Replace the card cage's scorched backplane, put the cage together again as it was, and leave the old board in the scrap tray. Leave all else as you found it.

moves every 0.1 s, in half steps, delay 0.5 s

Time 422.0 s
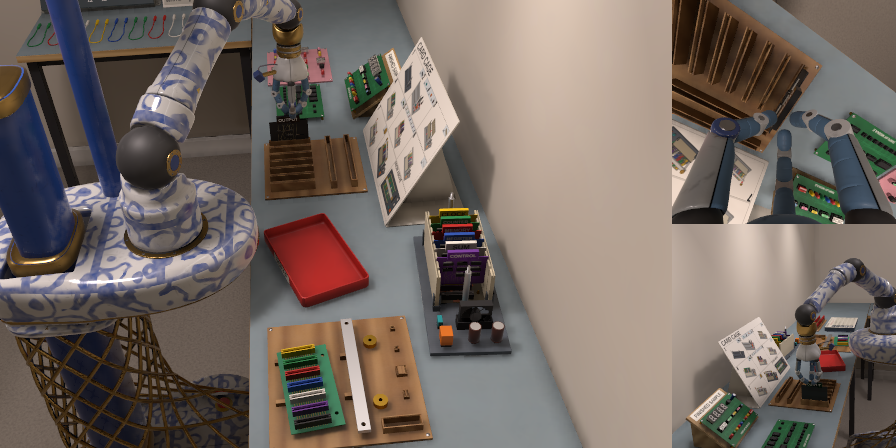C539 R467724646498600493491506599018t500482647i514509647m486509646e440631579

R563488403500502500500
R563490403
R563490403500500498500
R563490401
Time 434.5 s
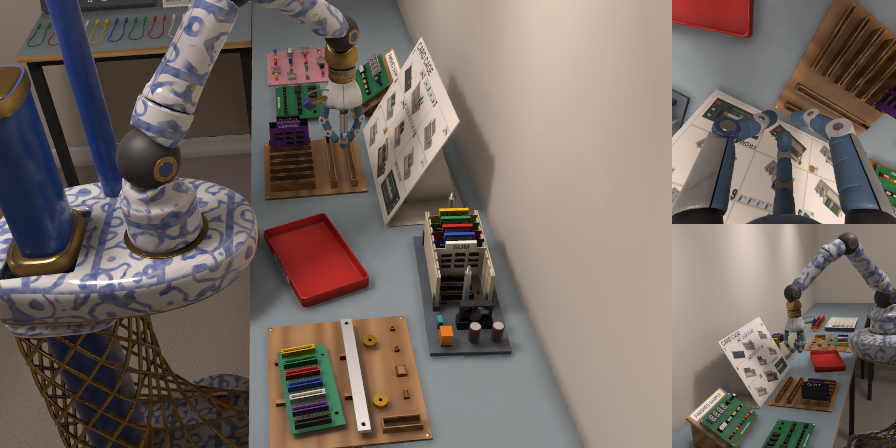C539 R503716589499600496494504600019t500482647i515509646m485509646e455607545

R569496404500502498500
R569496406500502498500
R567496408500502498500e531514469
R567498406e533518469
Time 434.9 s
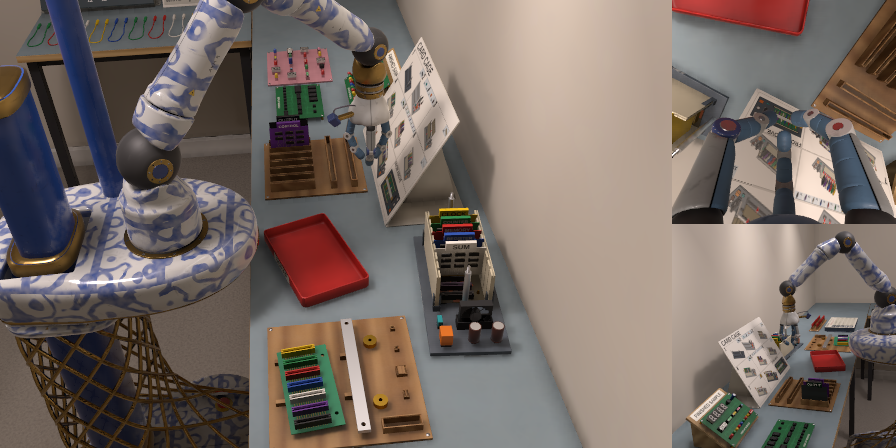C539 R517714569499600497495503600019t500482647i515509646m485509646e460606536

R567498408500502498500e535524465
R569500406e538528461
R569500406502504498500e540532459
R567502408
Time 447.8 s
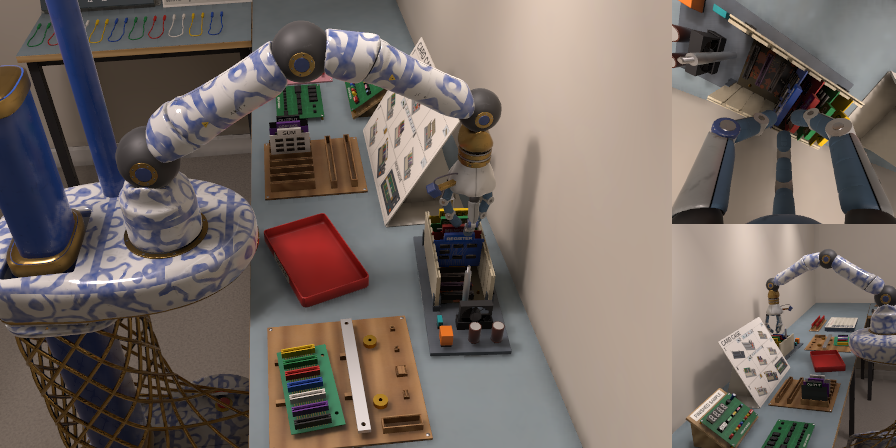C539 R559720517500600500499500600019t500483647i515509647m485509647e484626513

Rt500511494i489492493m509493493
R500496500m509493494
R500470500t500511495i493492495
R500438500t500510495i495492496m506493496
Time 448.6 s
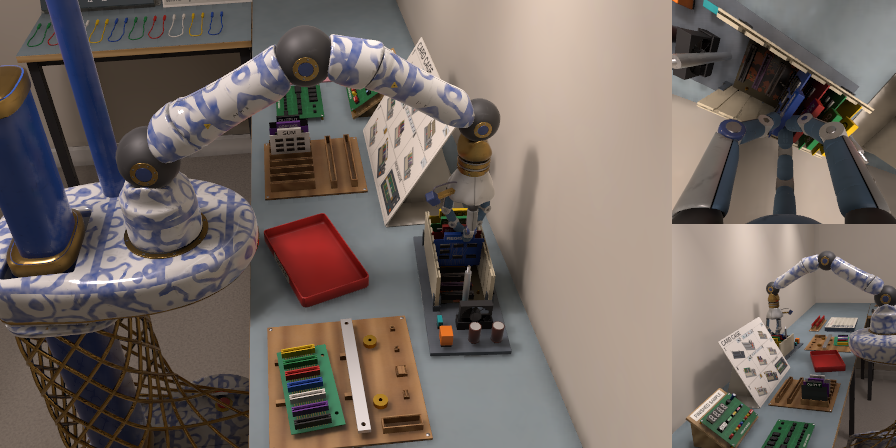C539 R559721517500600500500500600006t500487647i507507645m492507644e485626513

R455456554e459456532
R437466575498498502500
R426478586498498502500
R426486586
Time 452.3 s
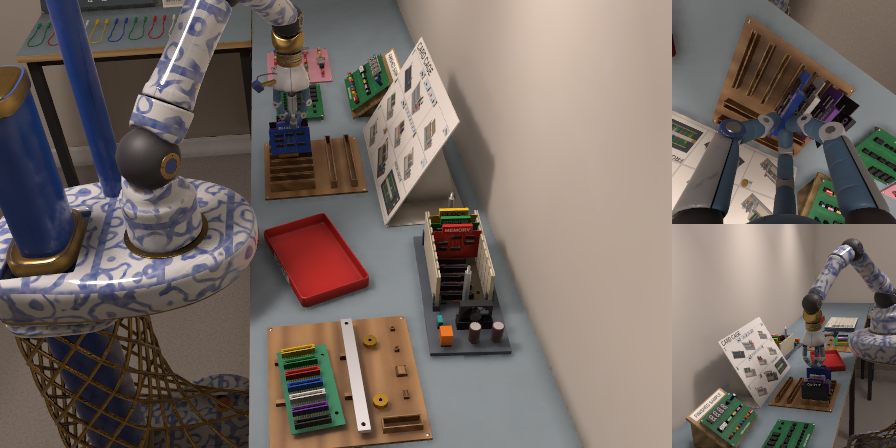C539 R469721622499600493491507599005t500487647i506506645m493506644e445614563

R500512500
R500510498
R500510498
R500510498502500500500
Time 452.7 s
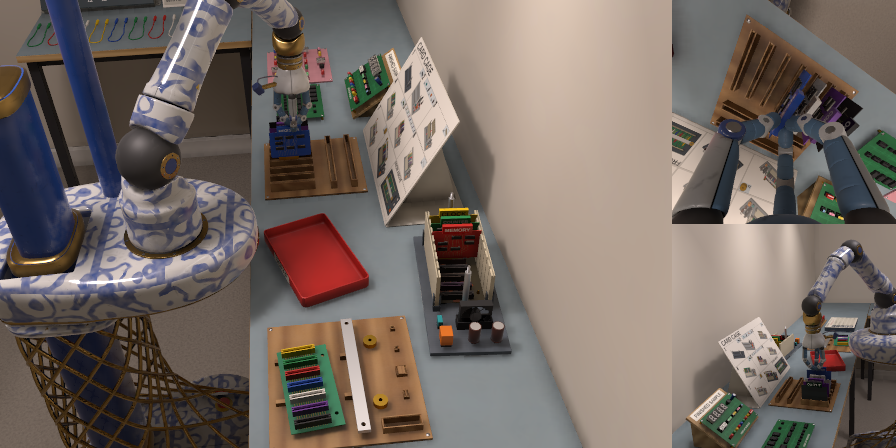C539 R469723623498600491491508599005t500487647i506506645m493506644e446616565

R500512498
R500512498502500500500
R500510498502500500500
R500506498
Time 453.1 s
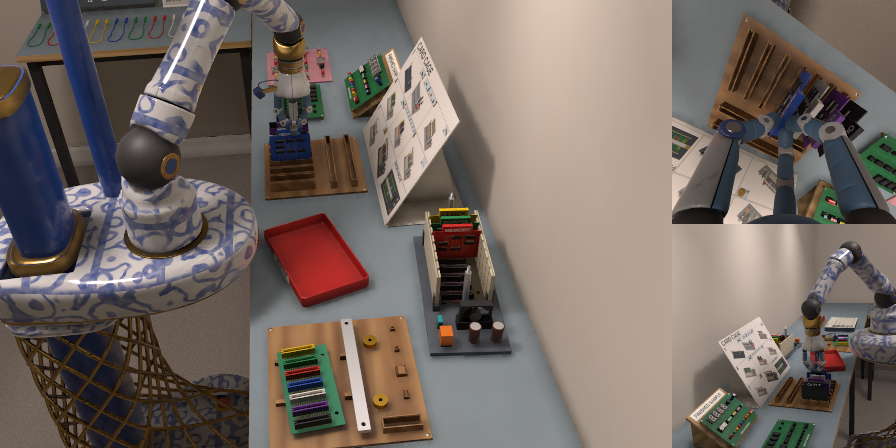C539 R469725623498600491491508599005t500487647i506506645m493506644e447617565

hold
hold
hold
Rt500506497i496496497m504496497
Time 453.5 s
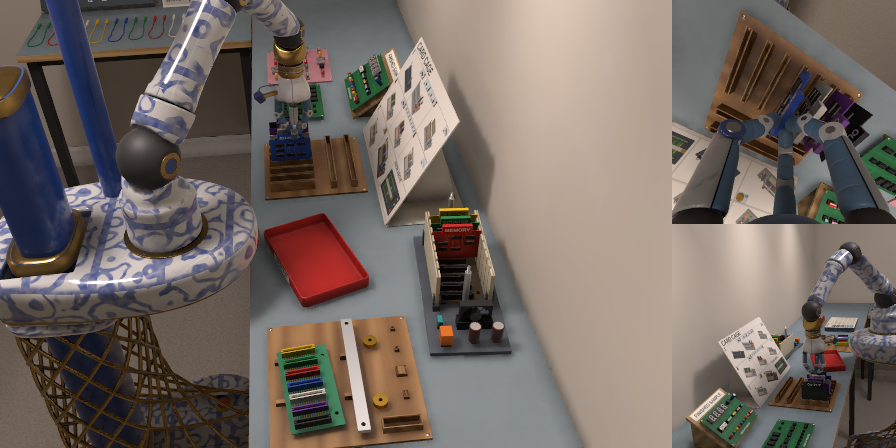C539 R469728622498600493491507599005t500487647i506506645m493506644e447618566

R500498500t500501500i499499500m501499500
Rt500499500i501500500m499500500
Rt500499500i501501500m499501500
Rt500499499i502501499m498501499
Rt500498499i503501500m497501500
Rt500498499
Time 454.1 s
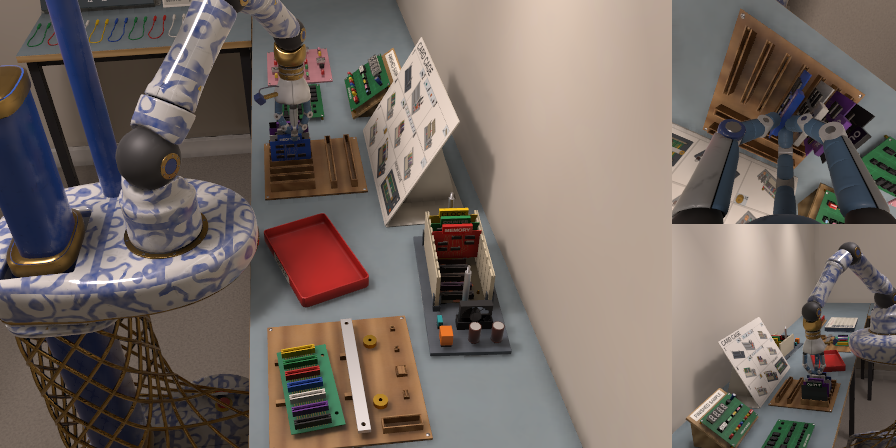C539 R469728622498600493491507599006t500486647i507507645m493507645e447618566

Ri502501500
R500498500t500499500i504501501m497501501
R500486500i504501501m496501501
R500468500i504500501m496501501e487484491
R509452489i503500501m497500501
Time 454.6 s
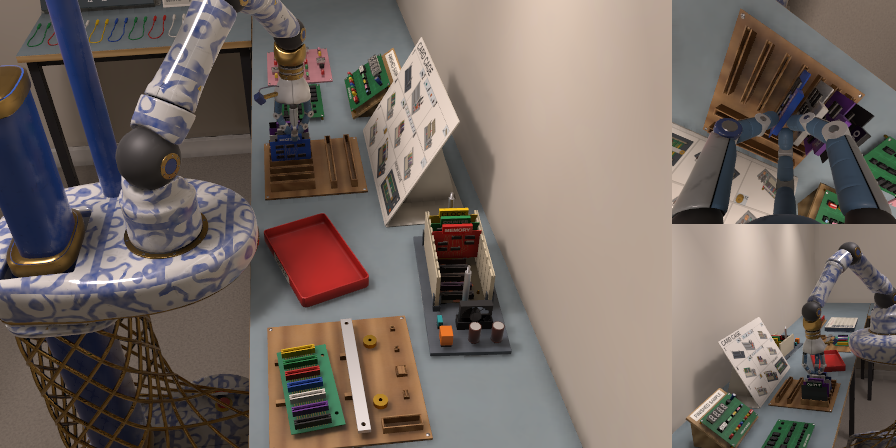C539 R469728622498600493491507599013t500483646i510508645m490508645e447618566

R522442474502500500500
R547444450502502500500m499500501
R565452430
R574462418500502500500
R578472415502502498500
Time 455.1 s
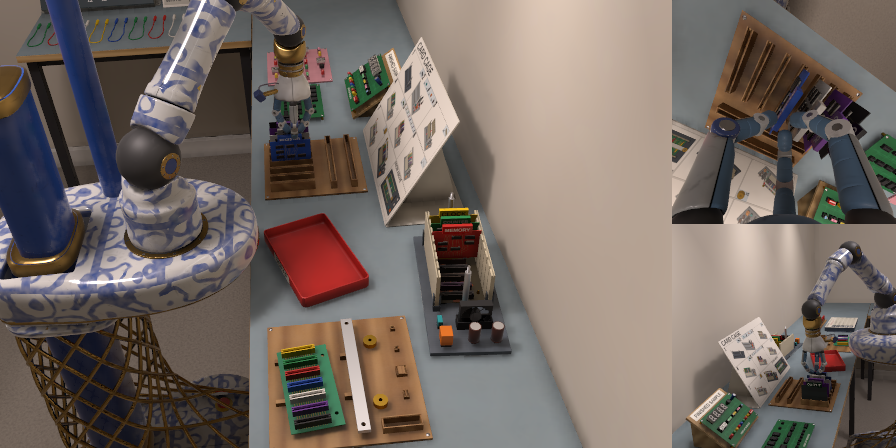C539 R469724622498600493490507599018t500483646i514509646m486509646e446615564

R578480415502502498500
R580484413500502500500
R580488413500502500500
R580490413
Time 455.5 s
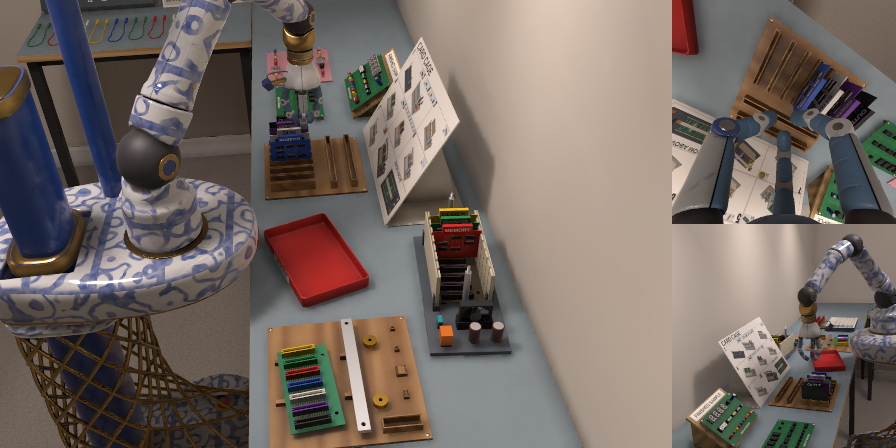C539 R480713611498600495491505599019t500482646i515509646m485509647e448607552

R580492413500502498500
R580494411
R580498413500504500500
R580498411
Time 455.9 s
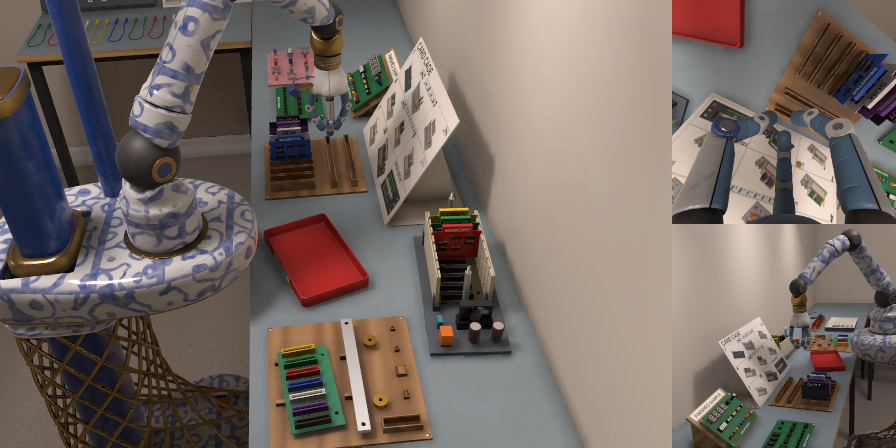C539 R496709593498600496493504600019t500482646i515509646m485509647e452604542

R580500413502502498500
R578502413
R578504413502502498500
R580506413
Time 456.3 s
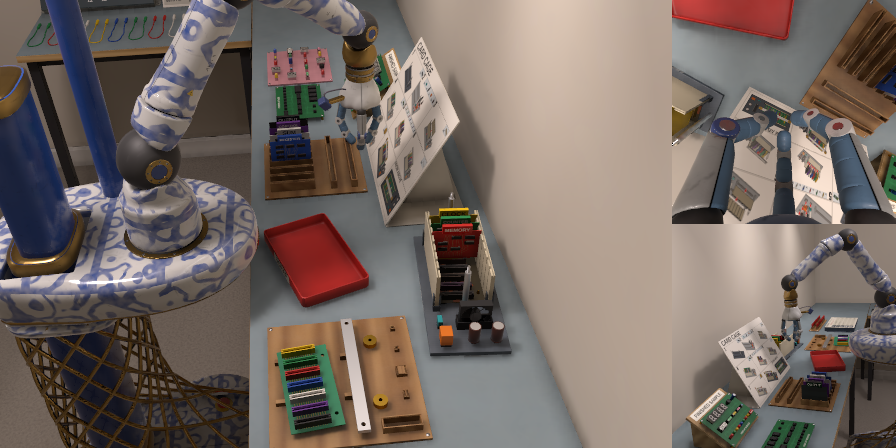C539 R513708574499600497494503600019t500482646i515509646m485509647e458604534

R580508413500502498500
R578510413500502498500
R578514413502504498500e547542472
R576518414
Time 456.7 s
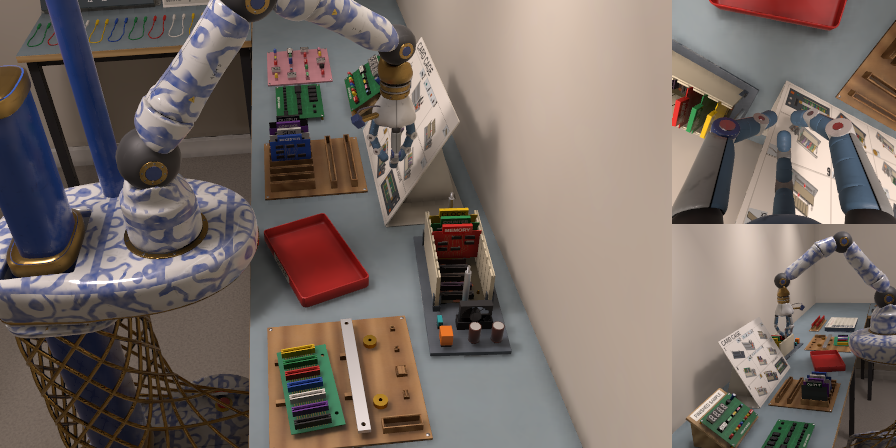C539 R529708556499600498496502600019t500482646i515509646m485509647e466608527

R565524430
R549528446500502498500
R529528470
R511524489
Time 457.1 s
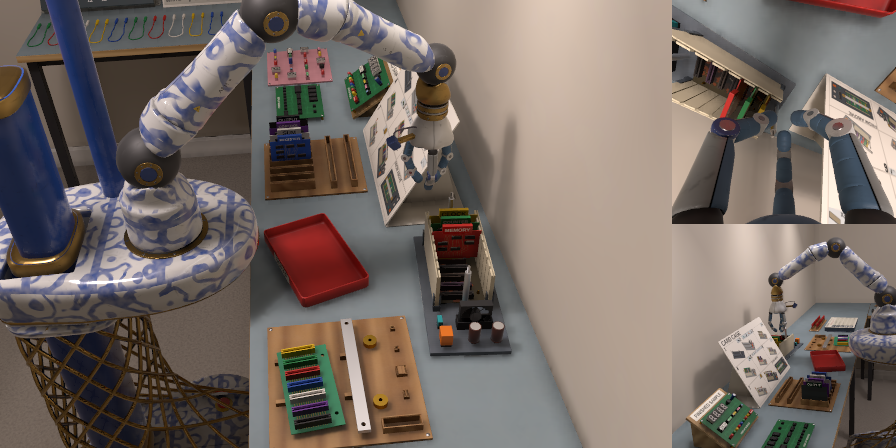C539 R546710538499600499497501600019t500482646i515509646m485509647e476616520

R500514498500500498500
R498504500
hold
hold
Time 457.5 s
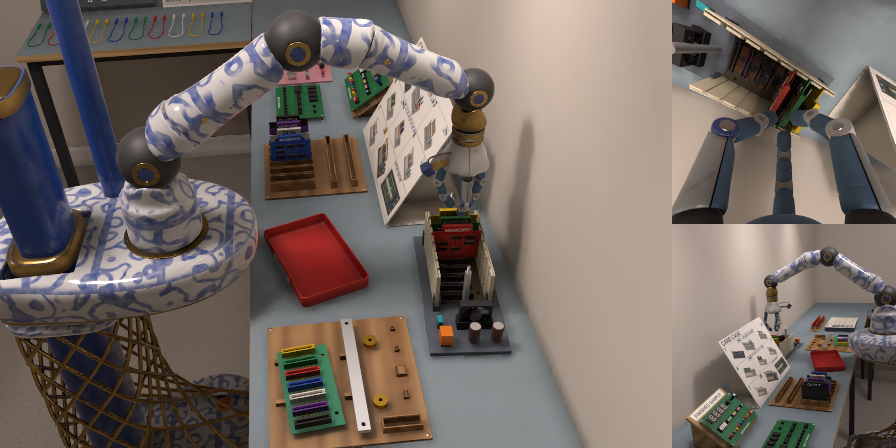C539 R558715524499600500499500600019t500482646i515509646m485509647e484625515

R500512502
R500524502t500502500i498499500m502499500
R500530502t500504500i496498500m504497500
R500526500500502500500t500504500m504497500
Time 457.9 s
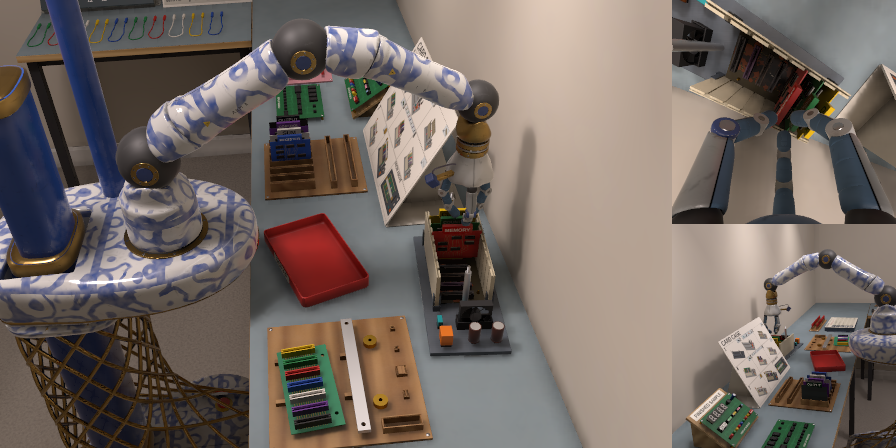C539 R559717523500600500499500600019t500482646i515509646m485509647e484625515

R500516500t500504500i496497500m505497500
Rt500501500i498498499m502499499
Rt500505497i494496496m506496496
Rt500509495i490494493m509493493
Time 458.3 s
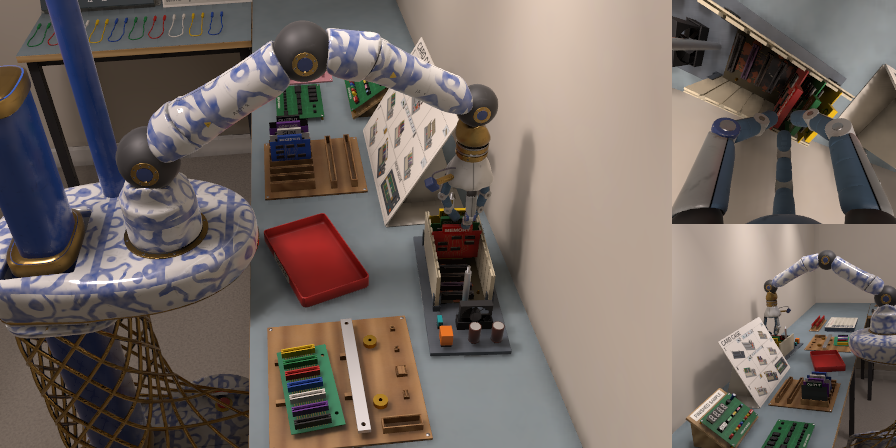C539 R559721524500600500499500600016t500484646i514508647m486508647e485627515

R500494500t500510495i491494494m509493494
R500468500i494493496
R500440500t500510495i496493497m506493496
R500414500
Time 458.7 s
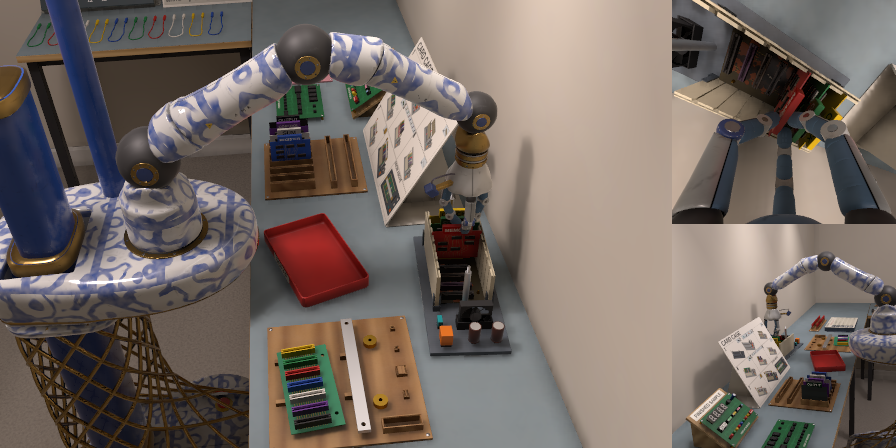C539 R559723524500600500500500600010t500486647i510507646m490507646e485628516

R498402502m505493496
R487412513500498500500
R471432530i497493497m504492496
R449450552498498500500
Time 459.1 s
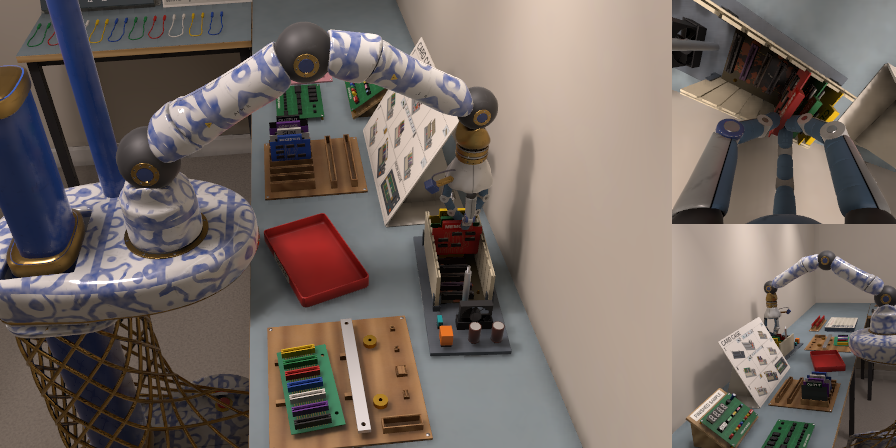C539 R559717524500600500500500600005t500487646i507506644m493506644e484625515

R431464570498498502500t500509496i493494496m508494496
R423474579498498502500
R420484581498498502500
R418490583498498502500
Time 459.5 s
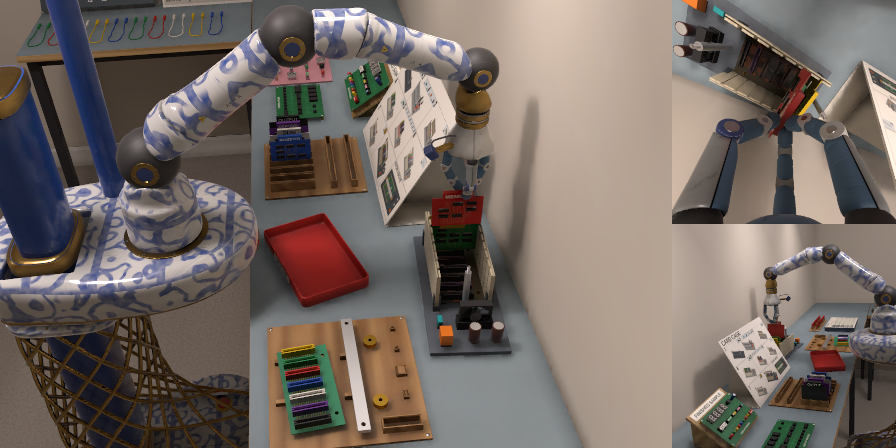C539 R556700526501600500499500600005t500487646i507506644m493506644e478617516

R418494583498498502500
R418500583
R420502583500496502500
R418504583
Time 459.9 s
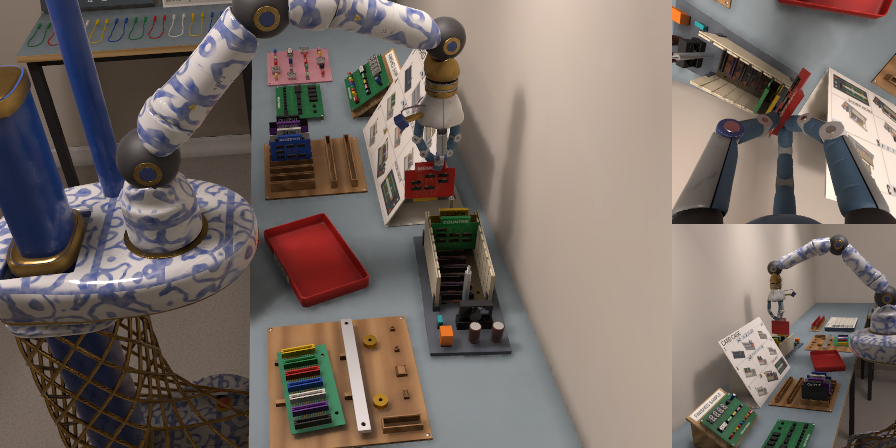C539 R541694542501600498498502600005t500486646i507506644m493506645e466607522

R418508583498498502500
R418510581
R420512581500498500500
R420514581500496500500
